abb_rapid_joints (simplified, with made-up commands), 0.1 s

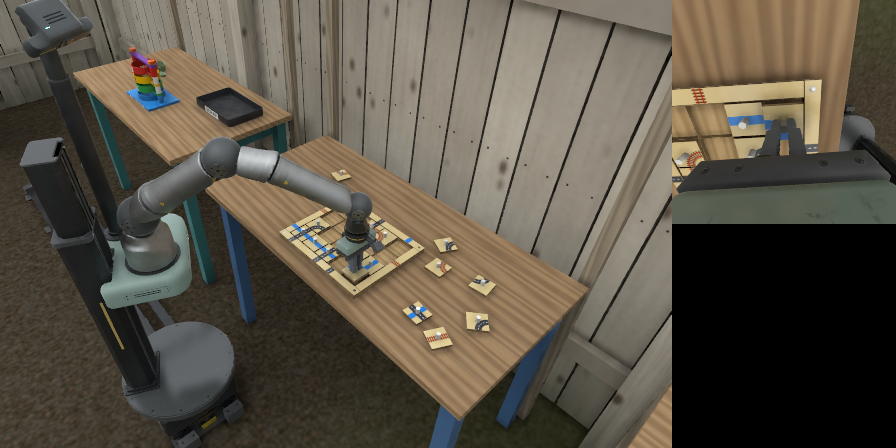R joints 32 46 14 75 -12 60 -132, 613 -249 830, 0 0 -100, -90 -43 0, 10. Torso joints 411. Base. Camera 285 -1169 1809, 22 74 -64, 96 -28 0
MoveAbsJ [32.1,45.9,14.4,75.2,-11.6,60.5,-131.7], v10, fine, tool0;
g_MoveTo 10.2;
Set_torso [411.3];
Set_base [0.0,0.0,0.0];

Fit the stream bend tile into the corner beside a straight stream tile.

MoveAbsJ [32.2,46.6,14.3,75.2,-11.7,59.8,-131.7], v50, fine, tool0;
g_MoveTo 0.4;
